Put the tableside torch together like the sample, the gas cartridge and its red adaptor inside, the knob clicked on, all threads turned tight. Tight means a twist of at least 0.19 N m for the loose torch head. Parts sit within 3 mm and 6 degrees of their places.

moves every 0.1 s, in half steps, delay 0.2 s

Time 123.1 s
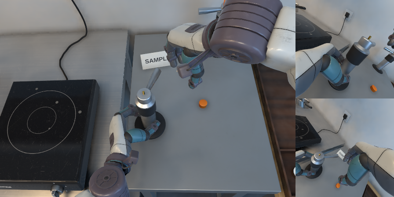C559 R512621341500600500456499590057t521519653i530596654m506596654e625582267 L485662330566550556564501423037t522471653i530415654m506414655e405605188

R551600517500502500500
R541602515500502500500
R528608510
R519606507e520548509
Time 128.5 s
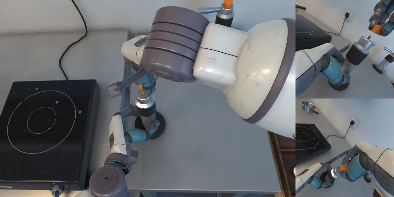C559 R485617331500600499458501591016t521538653i531576655m506572654e603579263 L485662330566550556564501423037t522471653i530416654m506414655e405605189

hold
R499508497
R498516495
R498520495
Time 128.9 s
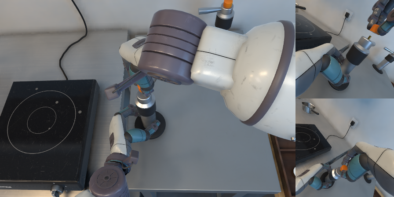C559 R485617331500600500458500591016t521538653i531576654m506572654e602579263 L485662330566550556564501423037t522471653i530416654m506414655e405605188

R501518498
R500518500
R500518500
R501518498
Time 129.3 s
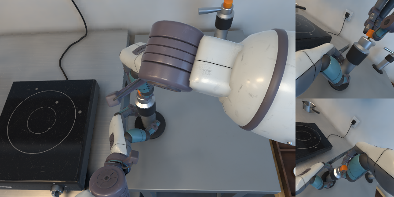C559 R484621330500600500458500591016t521538653i531576654m506572654e603581264 L485662330566550556564501423037t522471653i530416654m506414655e405605188

R501520498t503522493i499485495
Rt503524492i499483494
Rt504527490i498481493m501493497
R499510502t504528490m501492497
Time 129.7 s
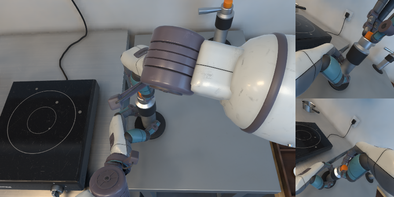C559 R484623330500600501458499591015t521539653i531576654m506572653e603582265 L486662330566550556564501423037t522471653i530415654m506414655e405605189

R499504502i499480493e497494497
R499498502m500492497
R500494500
R500494500
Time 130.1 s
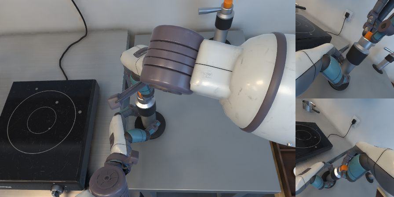C559 R484623330500600500458500591015t521539653i530576654m506572654e603581264 L486662330566550556564501423037t522471653i530416654m506414655e405605188

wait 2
Rt503521493i498485494m501494497 Lt503478495i499515496m500509498
Rt501507498i499495498m500498499 Lt501492499i500505499m500503499
Rt500499500i501500500m500501500 Lt500501500i500499500m500499500
Ri501500500
Ri500501500m500501500 Li500499500m500499500
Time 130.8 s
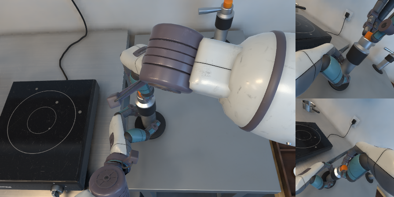C559 R484622330500600500458500591016t521538653i530577654m506573654e603581264 L485662330566550556564501423038t522472653i530415654m506414655e405605188

R500494500t500500499m500501500 L499498497t501500500i500499500m500499500
R498478499t500498500i500503500m500503500 L486488486t501502500i500497500m500497500
R503456499t500495500i500506500m500509500 L469476474t500506500i500492500m500493500
R515434493t500491500i499509500m500512500 L450462456t499509500i500488500m500491500e478542421
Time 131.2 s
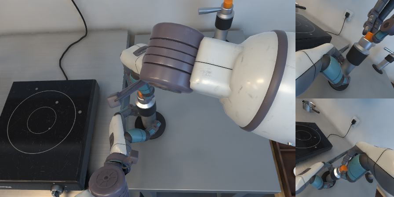C559 R484622330500600500458500591020t521536653i531578655m506574654e603581264 L485662330566550556564500423042t522474653i530413655m506412655e405605188

R534422489t500490500i499510500m500513500e526460488 L441454446t499510500i500489500m500490500e473568400
R557430483t500489500i499511500m500512500e552458492 L437452440t500508500i500491500m500491500
R574446478t500489500i500511500m500511500e574464495 L440450444
R570466483t500493500i500507500m500508500 L451462454t500502500i500498500
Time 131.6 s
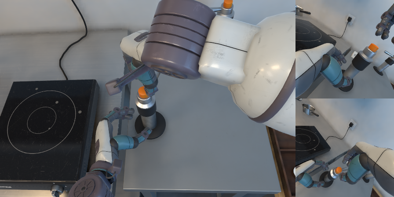C559 R486612330500600500458500591036t521529653i530586655m505585654e605576262 L478656324566550556565501424058t522481653i530403655m506404655e401613173

R552476487 L465472468
R526490493 L478488484498502499500e501546473
R509496499
hold
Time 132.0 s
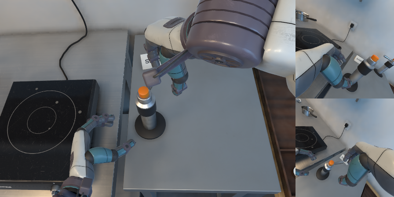C559 R501601325500600501458499591060t521518653i530598655m505598654e618570261 L465646313566550556565501424071t522487653i530397655m506397655e399632157

hold
L500500500
hold
hold
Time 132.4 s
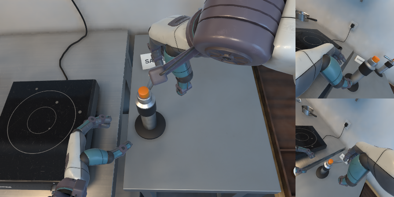C559 R502601325500600500458500591060t521517653i530598655m505598654e619570261 L464646312566550556564500423071t522488653i530397655m506397655e399635156

L500500500
hold
hold
hold
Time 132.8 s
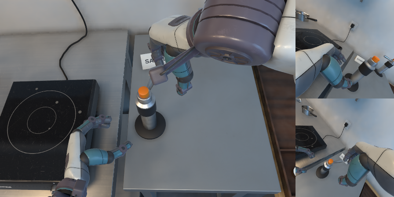C559 R502600325500600500458500591060t521517653i530598655m505598654e619570261 L464646312566550556564500423071t522488653i530397655m506397655e399635156

hold
hold
hold
hold
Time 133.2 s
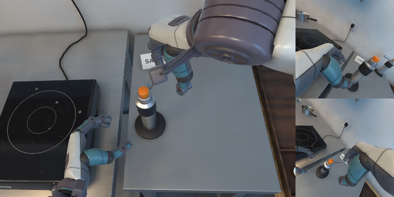C559 R502601325500600500458500591060t521517653i530598655m505598654e619570261 L464646312566550556564500423071t522488653i530397655m506397655e399635156

done
